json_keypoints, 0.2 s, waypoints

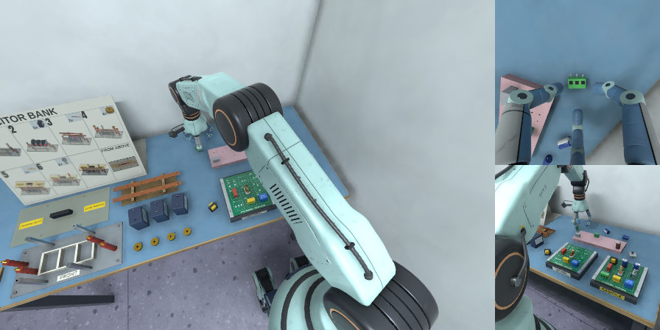R 606 230 834, 0 0 -100, 100 -8 0, 50, tips 0 -33 147, 29 17 146, -28 17 146. Base. Camera 41 191 1490, 52 -15 -84, -28 -96 0
{"arm": {"points": [605.5, 229.5, 953.8, 570.8, 232.9, 833.7, 640.8, 227.2, 833.9], "thumb": [0.0, -33.4, 146.6], "index": [28.5, 16.8, 146.2], "middle": [-28.3, 16.8, 146.1]}, "base": [0.0, 0.0, 0.000]}

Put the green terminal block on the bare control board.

{"arm": {"points": [605.1, 230.3, 937.9, 570.5, 232.7, 817.8, 640.6, 227.3, 818.1], "thumb": [0.0, -33.0, 146.6], "index": [28.6, 16.8, 146.2], "middle": [-28.4, 16.9, 146.1]}}
